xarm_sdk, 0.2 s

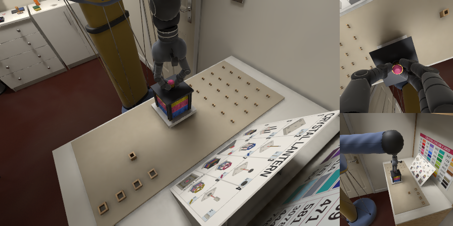R 653 -317 1057, -1 0 -100, -69 -72 0, 15, tips 0 -20 176, 15 16 178, -15 18 178. Base. Camera 952 -676 1472, -41 45 -79, 80 60 -7
arm.set_servo_cartesian([652.8, -316.9, 1057.4, 179.8, 0.3, -43.6])
arm.set_gripper_position(82)
arm.move_thumb(0.0, -19.8, 176.3)
arm.move_index(15.2, 16.3, 177.6)
arm.move_middle(-15.2, 18.5, 178.3)
base.move(0.0, 0.0, 0.0)

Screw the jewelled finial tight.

arm.set_servo_cartesian([654.4, -317.5, 1057.6, 179.9, 0.1, -67.7])
arm.set_gripper_position(1)
arm.move_thumb(0.0, -9.9, 172.7)
arm.move_index(15.2, 8.2, 174.6)
arm.move_middle(-15.2, 8.3, 175.2)
